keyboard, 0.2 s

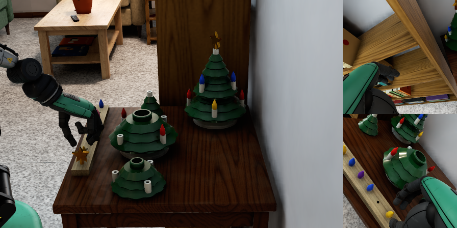R -229 543 1050, 0 100 0, 93 -1 36, 23, tips 15 28 124, 23 66 125, 6 66 125, -10 40 66, -22 39 60. L -219 282 1460, 0 100 0, -93 0 -36, 96, tips 15 12 123, 21 -106 124, 4 -106 125, -13 -107 122, -28 -104 102. Camera 605, -1 42 91, 100 3 0

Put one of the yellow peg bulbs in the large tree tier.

R> f13 x1
